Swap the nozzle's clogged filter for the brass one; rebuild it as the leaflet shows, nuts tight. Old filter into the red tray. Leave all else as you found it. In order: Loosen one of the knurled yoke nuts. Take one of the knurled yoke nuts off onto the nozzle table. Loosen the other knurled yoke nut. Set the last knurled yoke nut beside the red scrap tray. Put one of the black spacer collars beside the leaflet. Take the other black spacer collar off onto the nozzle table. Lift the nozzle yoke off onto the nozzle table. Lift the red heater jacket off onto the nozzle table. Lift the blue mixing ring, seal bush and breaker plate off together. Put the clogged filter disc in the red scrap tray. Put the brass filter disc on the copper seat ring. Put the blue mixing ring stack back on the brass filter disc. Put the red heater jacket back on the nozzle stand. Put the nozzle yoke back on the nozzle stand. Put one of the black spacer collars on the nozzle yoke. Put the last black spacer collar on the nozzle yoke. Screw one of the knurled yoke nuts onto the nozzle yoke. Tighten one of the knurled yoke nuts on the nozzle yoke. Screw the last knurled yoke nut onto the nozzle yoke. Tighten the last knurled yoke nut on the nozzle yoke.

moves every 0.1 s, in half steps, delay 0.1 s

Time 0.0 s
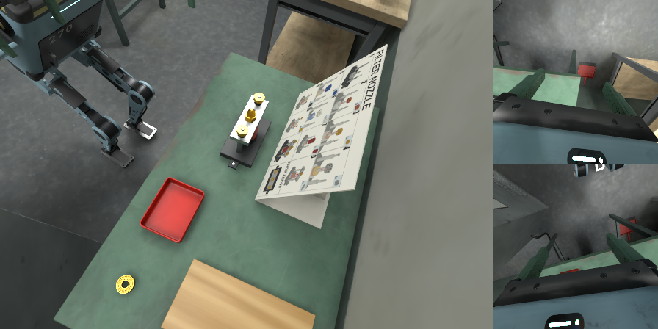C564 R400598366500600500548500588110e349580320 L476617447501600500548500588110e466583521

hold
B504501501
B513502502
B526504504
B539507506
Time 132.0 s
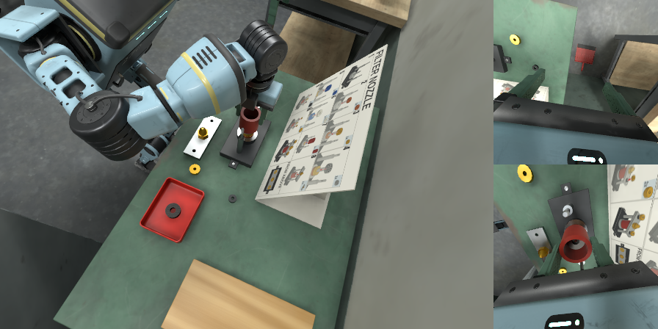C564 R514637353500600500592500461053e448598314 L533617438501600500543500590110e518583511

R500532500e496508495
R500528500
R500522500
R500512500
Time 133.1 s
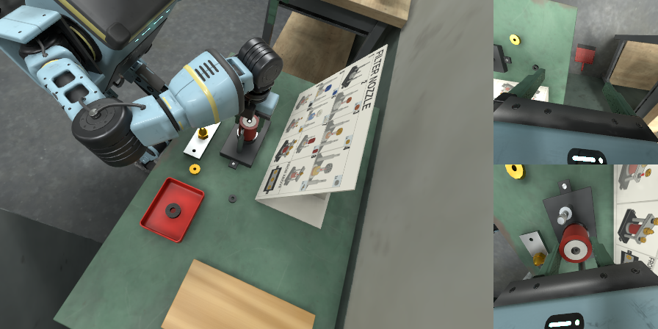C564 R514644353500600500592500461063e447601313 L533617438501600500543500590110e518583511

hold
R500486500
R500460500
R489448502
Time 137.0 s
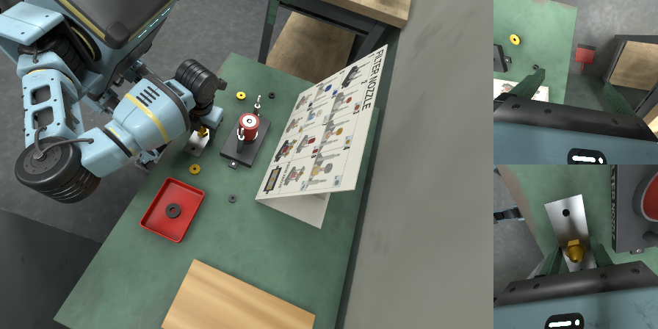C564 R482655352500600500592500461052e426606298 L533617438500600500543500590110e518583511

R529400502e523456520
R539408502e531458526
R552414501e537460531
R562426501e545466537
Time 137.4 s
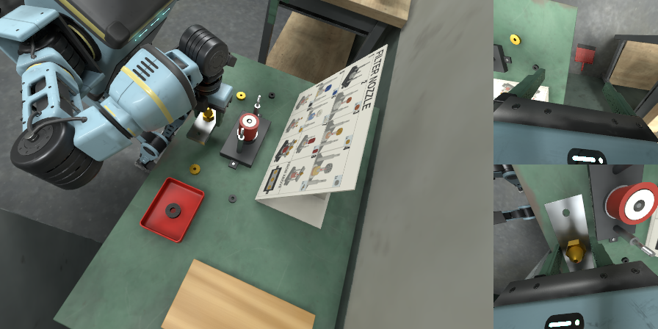C564 R489636352500600500592500461052e433597303 L533617438501600500543500590110e518583511

R573434503e550468543
R582452501e554474548
R583466500e553480550
R567490501e541492539
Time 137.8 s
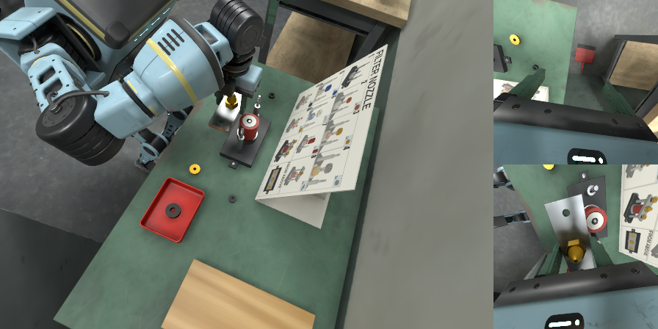C564 R506624353499600500592501461052e444591313 L533617438501600500543500590110e518583511

R544508501e528504523
R523516500e511508508
R506512499e502502501
hold
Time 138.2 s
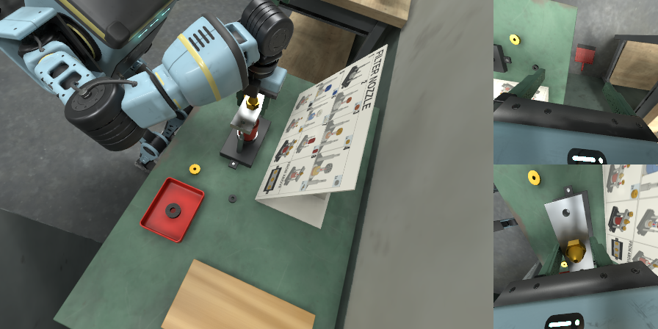C564 R514626353500600500592500461052e448592316 L533617438500600500543500590110e518583511

hold
hold
hold
hold
R500498500
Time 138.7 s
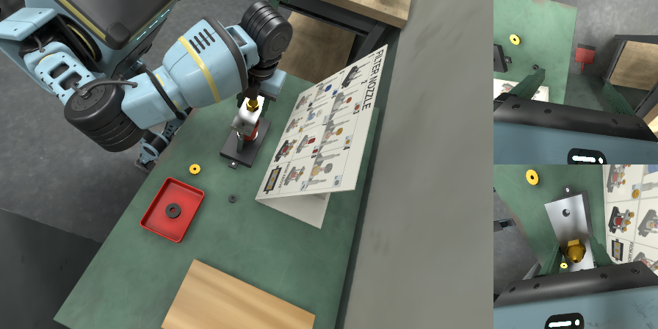C564 R514627353500600500592500461052e448592316 L533617438501600500543500590110e518583511

R500502503
R500504503
R499504502
R500506500
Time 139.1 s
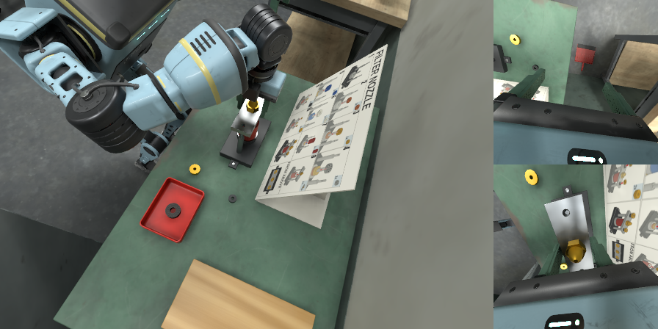C564 R514629353500600500592500461052e448593316 L533617438501600500543500590110e518583511

R500506500
R499504502
R499504502
R498504499
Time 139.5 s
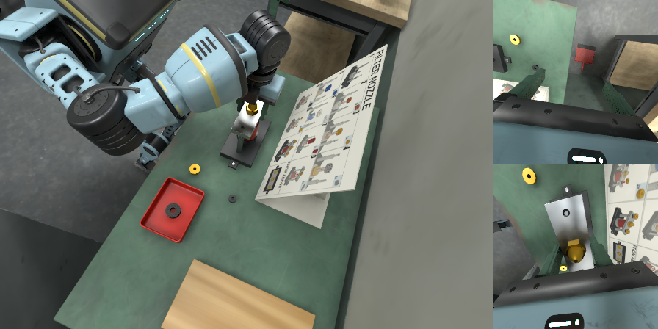C564 R514632353500600500592500461052e448595315 L533617438500600500543500590110e518583511

R498502499
R498498499
R502494501
hold
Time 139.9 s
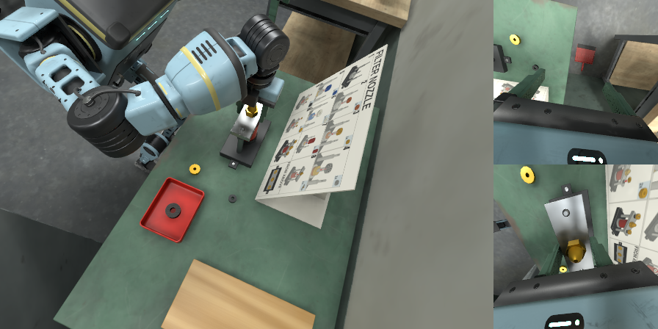C564 R514633353500600500592500461052e448595315 L533617438500600500543500590110e518583511

R499494504
hold
R495494504
R496494502
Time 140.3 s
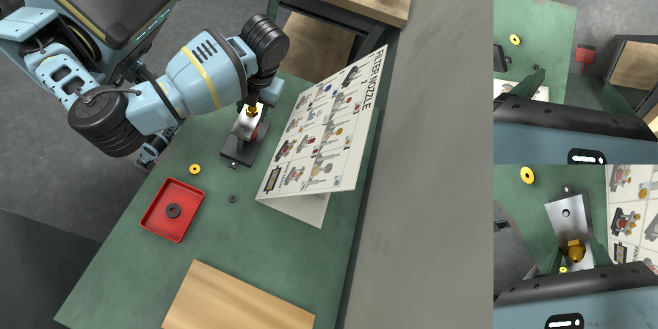C564 R514633353500600500592500461052e448595315 L533617438500600500543500590110e518583511

R498494499
R500494497
R503494500
R503496502
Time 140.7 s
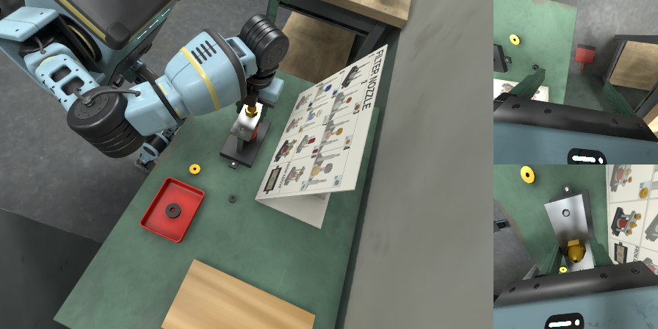C564 R514633353500600500592500461052e448595315 L533617438500600500543500590110e518583511

R500500503
R497504500
R497506500
R499504502
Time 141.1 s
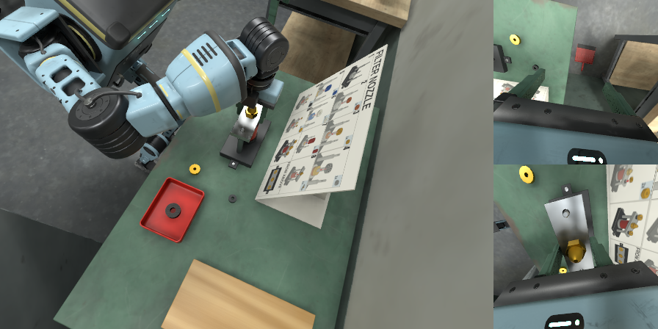C564 R514635353500600500592500461052e448596315 L533617438500600500543500590110e518583511

R499504502
R499504502
R500504500
R500504500
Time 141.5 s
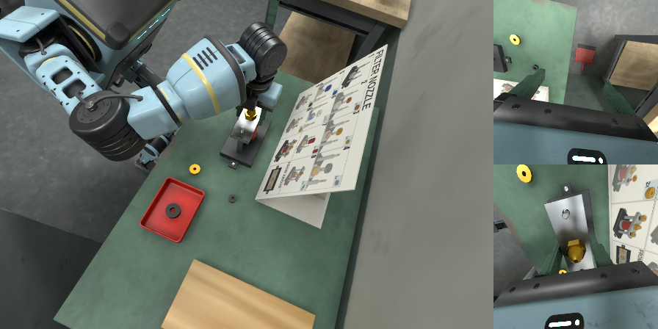C564 R514637353500600500592500461052e448598314 L533617438500600500543500590110e518583511

R499504502
R499502502
hold
hold
hold
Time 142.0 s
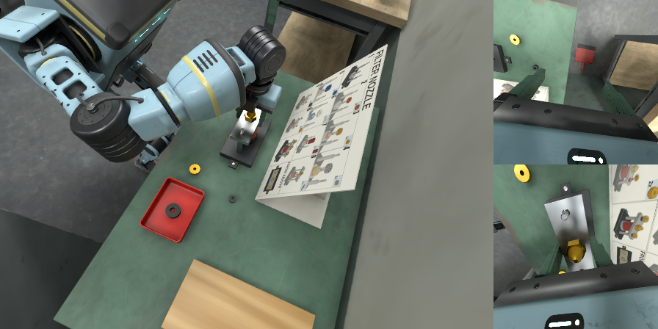C564 R514638353500600500592500461052e448598314 L533617438500600500543500590110e518583511

hold
hold
R500494500
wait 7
R500500500500500500513
hold
hold
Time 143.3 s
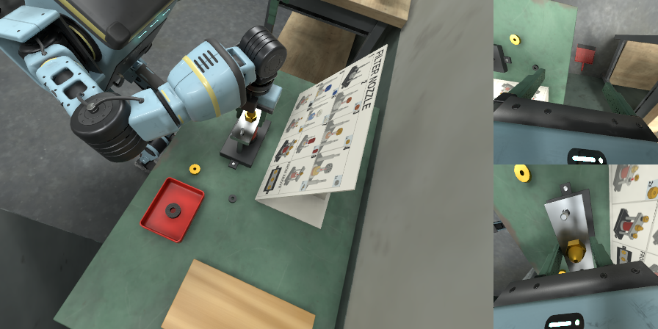C564 R514638353500600500592500461063e448598314 L533616438501600500543500590110e518583511

hold
R499498502
R499484502
R501468506
R512462524
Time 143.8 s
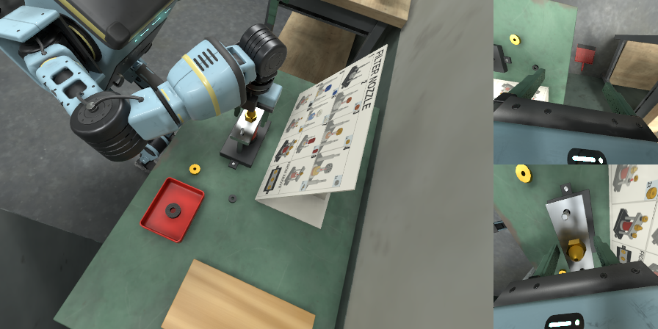C564 R514634353500600500592500461065e448597315 L533617438501600500543500590110e518583511

R525466549500500500475
R538486576
R546508592
R548526596
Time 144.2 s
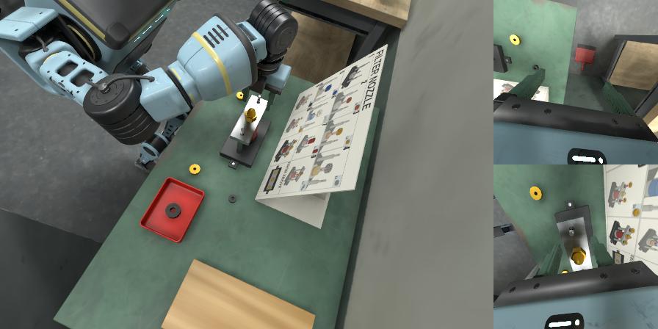C564 R520631366500600500592500461041e458594327 L533617438501600500543500590110e518583511

R546538595
R545550589
R541556581
R536568575
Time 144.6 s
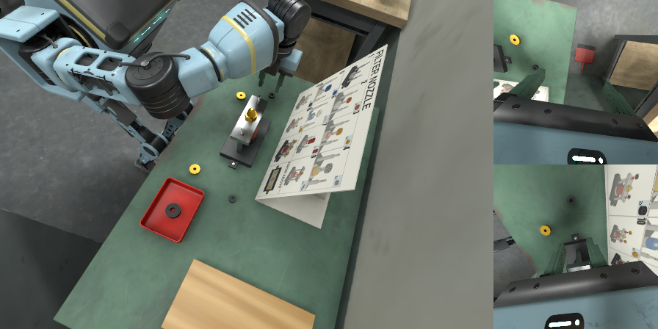C564 R530640386500600500592500461040e468599344 L533617438501600500543500590110e518583511

R530572560
R519564537
R510550517
R502526504
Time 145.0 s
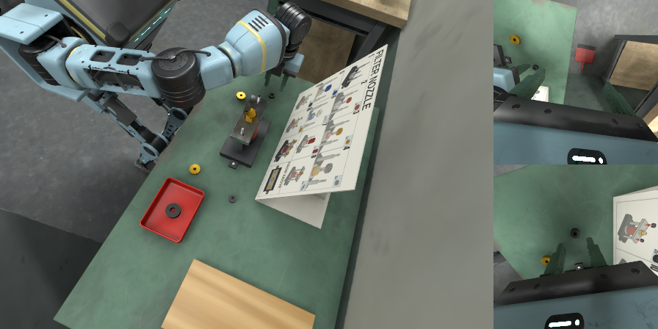C564 R535654397500600500592500461040e473606352 L533617438501600500543500590110e518583511

hold
hold
R500498500
hold
hold
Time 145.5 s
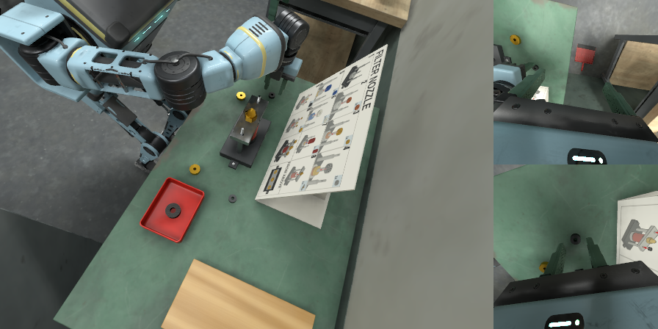C564 R535656398500600500592500461040e473606352 L533617438501600500543500590110e518583511

R500502500
R499514502
R499528502
R500534500
R500530500
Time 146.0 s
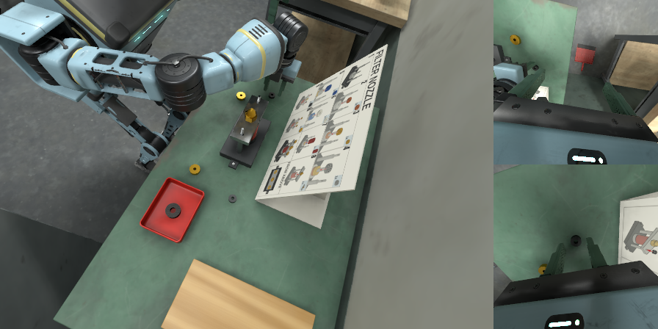C564 R535661398500600500592500462040e473609351 L533617438501600500543500590110e518583511

R498518499
hold
hold
R502500501500500500473
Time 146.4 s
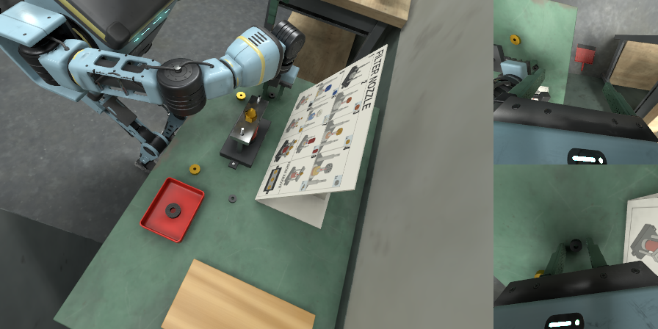C564 R535663398500600500592500462040e473610351 L533617438501600500543500590110e518583511

hold
hold
hold
hold
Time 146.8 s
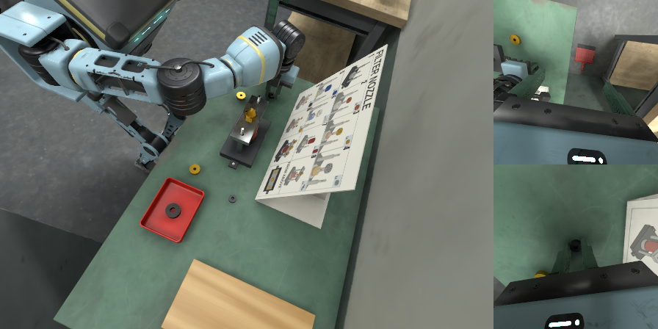C564 R535663398500600500592500462021e473610351 L533617438501600500543500590110e518583511

hold
R500488500
R497472498e497478498
R492444487
R484422471
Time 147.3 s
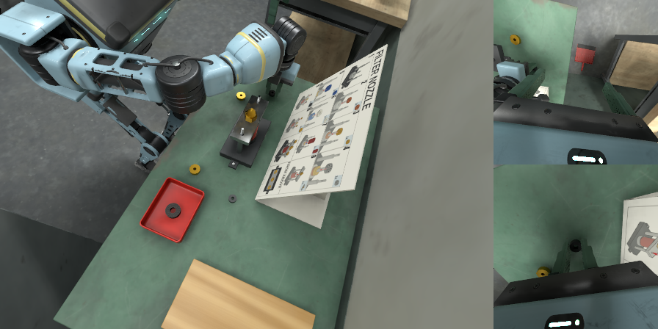C564 R534655396500600500592500461021e472606350 L533617438501600500543500590110e518583511

R477414455
R469414441
R465418433
R463424429
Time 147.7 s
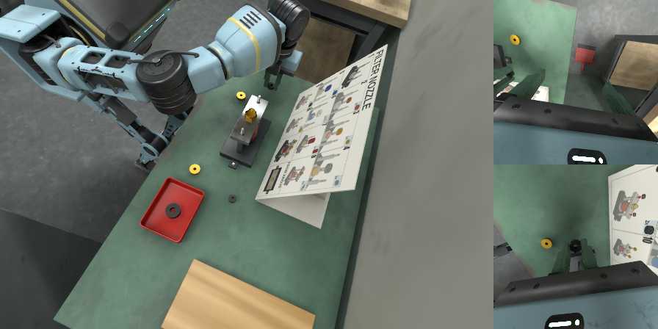C564 R529638384501600500592499461021e466597339 L533617438501600500543500590110e518583511

R461430425
R461440428
R467466440
R479492459
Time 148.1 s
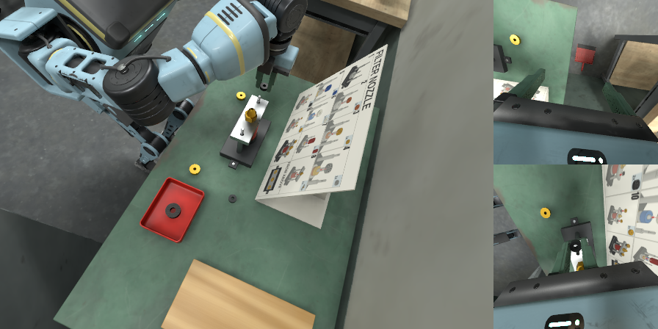C564 R520626368500600500592500461021e457591328 L533616438501600500543500590110e518583511

R490506477
R498510493
R500508500
hold
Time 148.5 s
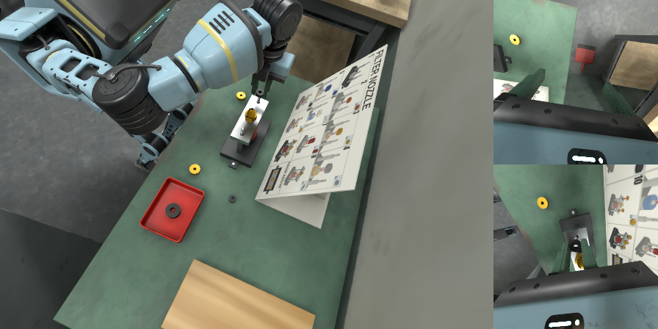C564 R519627366500600500592500461021e456593325 L533617438501600500543500590110e518583511

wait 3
R502502501
R502508501
R500512500
R500512500
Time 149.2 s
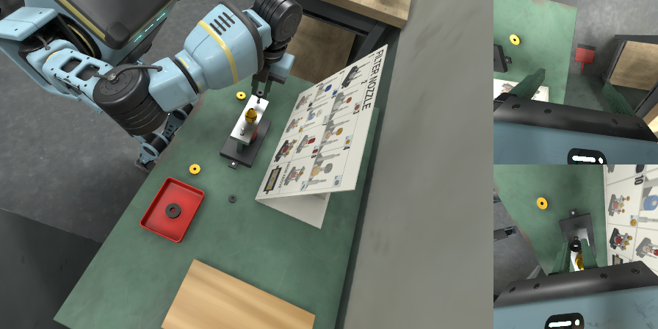C564 R519629367500600500592500461021e456593325 L533617438501600500543500590110e518583511

R500510500
R500512500
R500512500
R500512500
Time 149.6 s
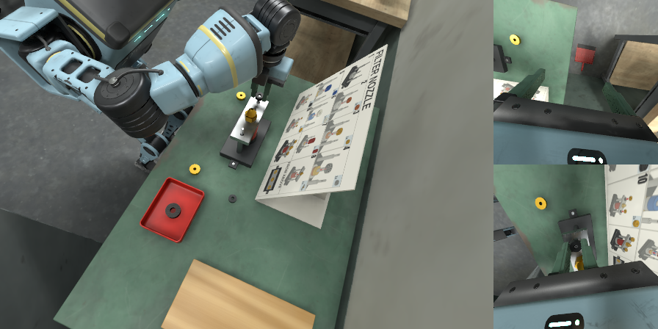C564 R519631366500600500592500461021e456595325 L533617438501600500543500590110e518583511

R500510500
R498506499
R500504497
R503502500
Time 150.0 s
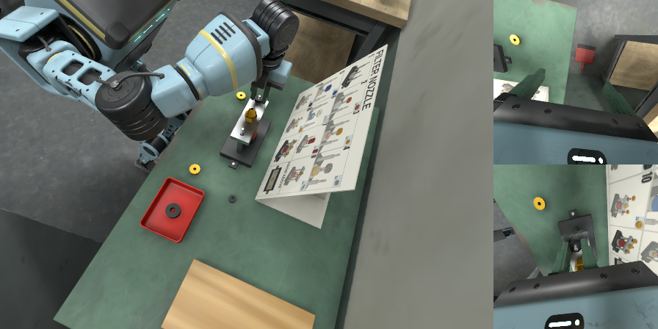C564 R519633366500600500592500461021e456595324 L533617438501600500543500590110e518583511

R503502502
R502500504
R499500504
R498500503
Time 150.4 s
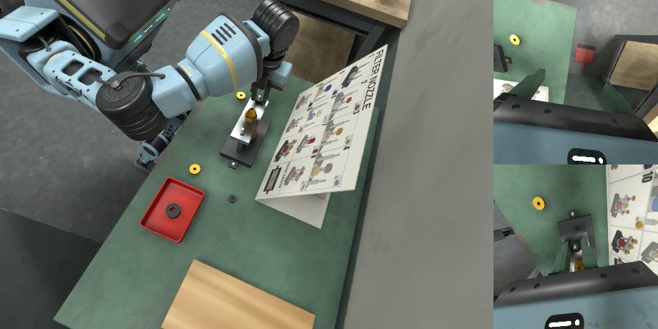C564 R520633366500600500592500461021e456595324 L533617438501600500543500590110e518583511

R497500500
R498500499
hold
R503500500
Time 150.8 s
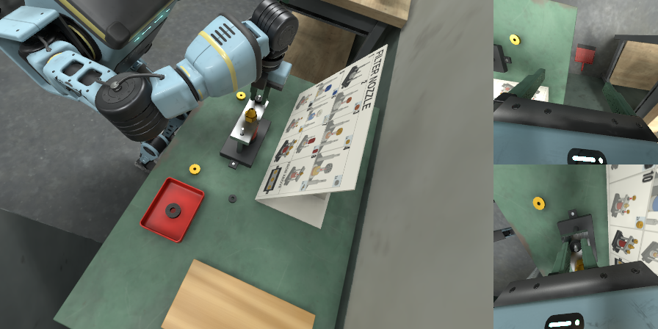C564 R519633366500600500592500461021e456596324 L533617438501600500543500590110e518583511

R503500502
hold
R499502504
R499506502e497496498
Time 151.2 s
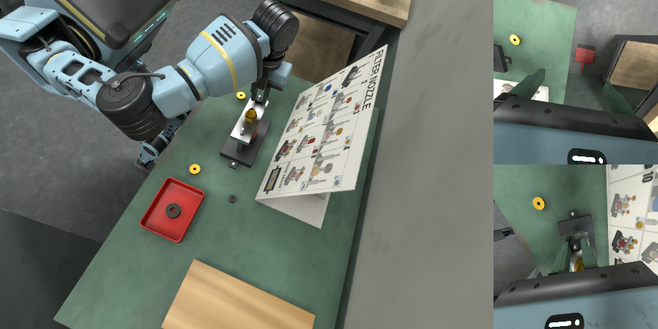C564 R520633366500600500592500461021e456596324 L533617438501600500543500590110e518583511

R499510502
R500510500
R500508500
hold
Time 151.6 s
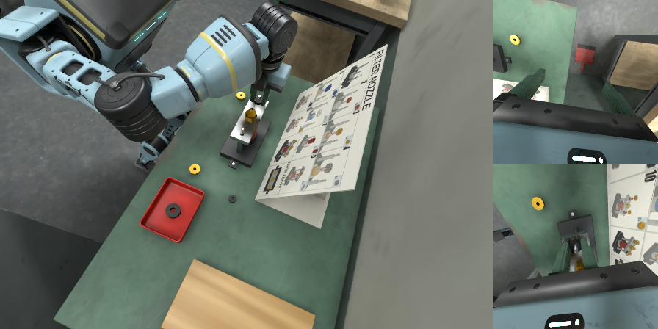C564 R519635366500600500592500461021e456596324 L533617438501600500543500590110e518583511

hold
R499502502500500500514
hold
R500502500
hold
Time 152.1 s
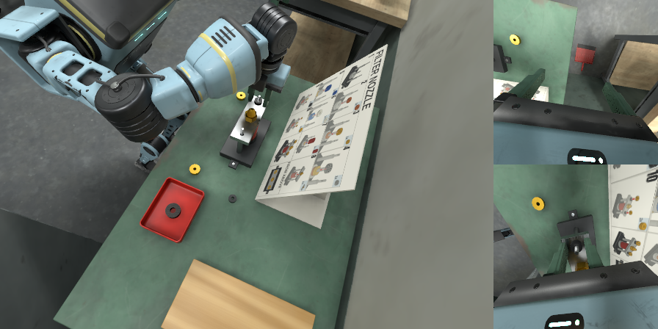C564 R519636367500600500592500462035e456596324 L533617438501600500543500590110e518583511

R501492498
R500478500
R497460490
R493444470
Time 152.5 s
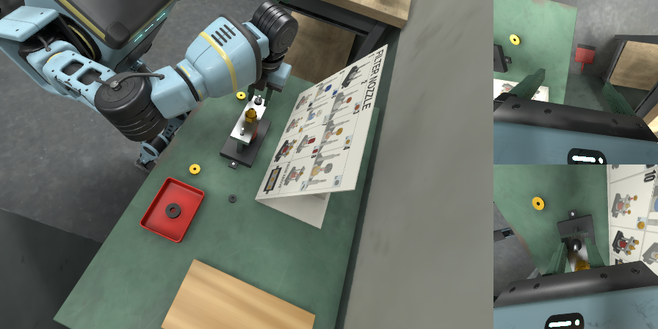C564 R519631366500600500592500462035e455594324 L533617438501600500543500590110e518583511

R485446441500500500505
R478464416
R478486400e451488455
R477500398e448488456
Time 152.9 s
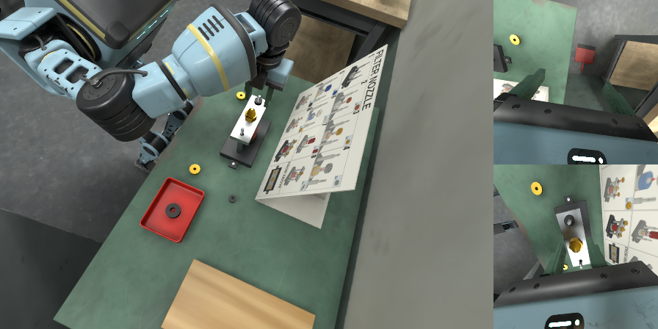C564 R515623349500600500592500462040e448590317 L533617438501600500543500590110e518583511

R476514399e451504455
R475524401e455518456
R477536405e460526460
R478544406e461528463
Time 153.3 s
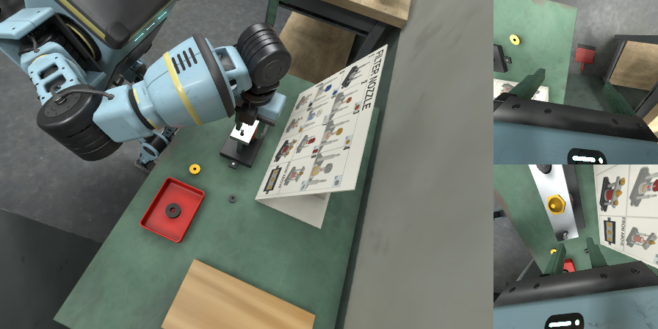C564 R511626329500600500592500462040e437593308 L533617438501600500543500590110e518583511

R479556414e461534465
R480568420e466536469
R485578434e474536475
R489584449
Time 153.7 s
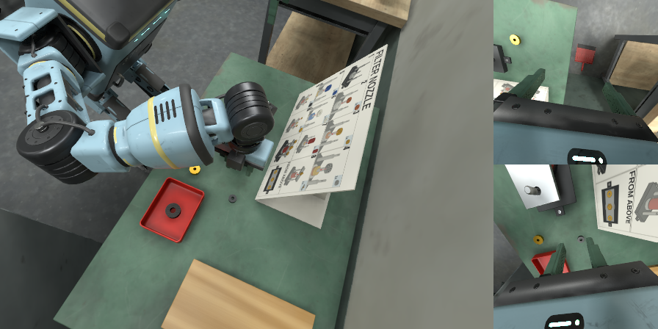C564 R507640311500600500592500462040e430601301 L533616438501600500543500590110e518583511

R493580467
R495562484
R499538494
R500516500
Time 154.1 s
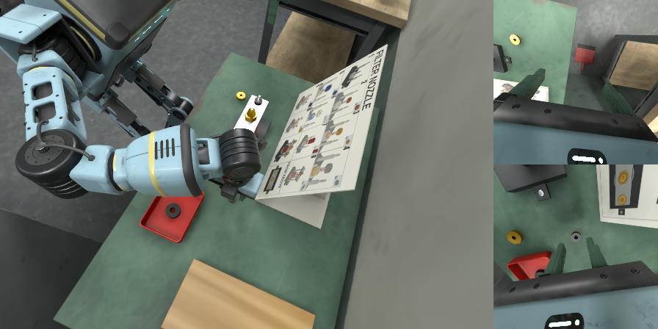C564 R505656304500600500592500462040e427607298 L533617438501600500543500590110e518583511

hold
hold
hold
hold
R500514500
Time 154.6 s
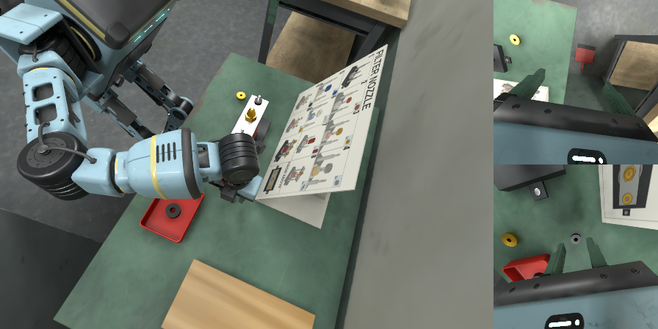C564 R505656305500600500592500462040e427607298 L533617438501600500543500590110e518583511

R500528500
R500536500
R500534500
R500520500
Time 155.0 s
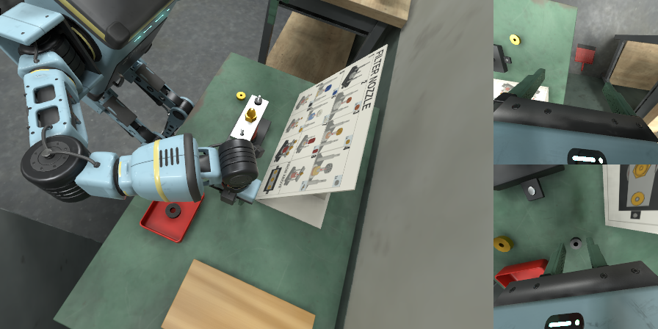C564 R505663305500600500592500462040e427610298 L533617438501600500543500590110e518583511

hold
hold
R500500500500500500473
hold
hold
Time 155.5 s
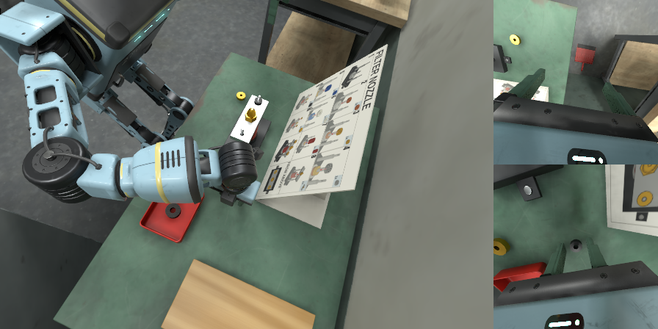C564 R505664305500600500592500462024e427611298 L533617438501600500543500590110e518583511

hold
hold
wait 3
R500488500
R500472503
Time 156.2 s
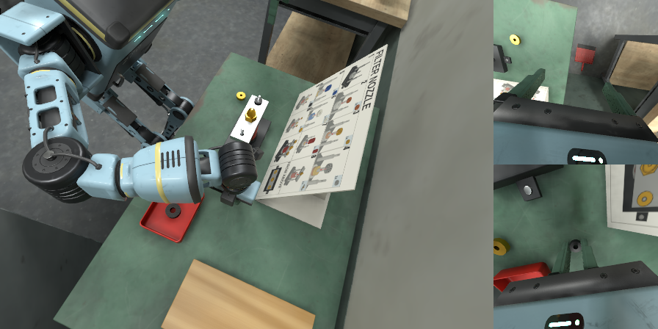C564 R505663305500600500592500462021e427610298 L533617438501600500543500590110e518583511

R502446517
R503424532
R504414551e516456515
R506414565e518454519
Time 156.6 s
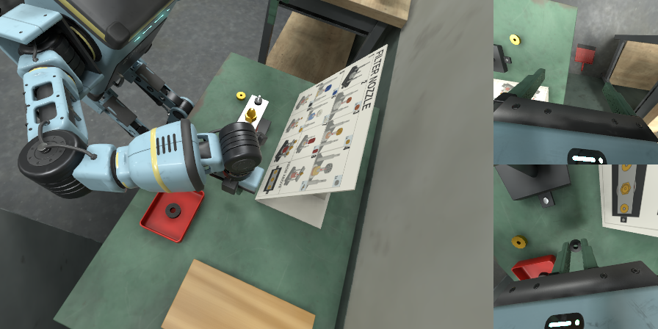C564 R506648311500600500592500462021e429604300 L533616438501600500543500590110e518583511

R509418574e526454525
R509424577
R510430580
R509440582
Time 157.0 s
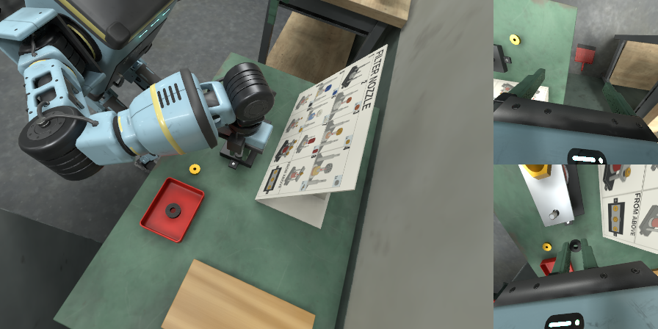C564 R508631328500600500592500462021e435595306 L533616438501600500543500590110e518583511

R507464568
R505490546
R503506522
R501512508
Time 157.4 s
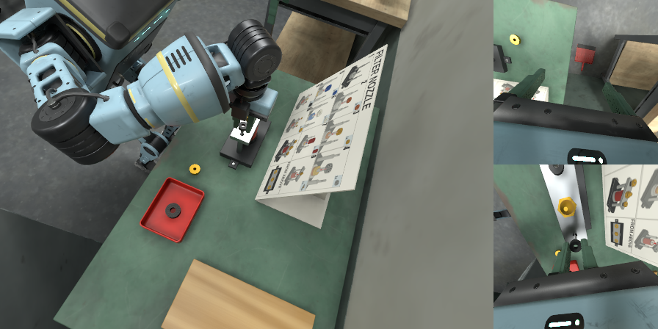C564 R509627339500600500592500461021e439592309 L533617438501600500543500590110e518583511

hold
hold
hold
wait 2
R500504497
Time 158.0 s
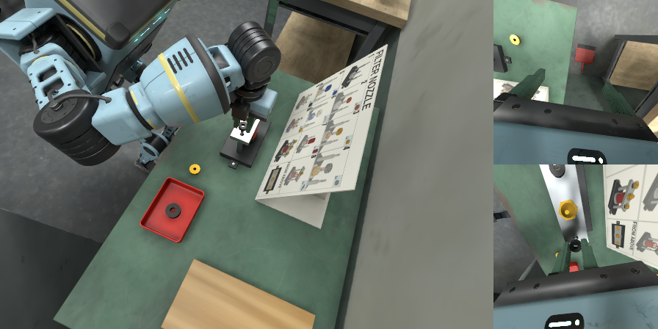C564 R509628339500600500592500462021e439592309 L533617438501600500543500590110e518583511

R500508497
R501510498
R500512500
R500512500
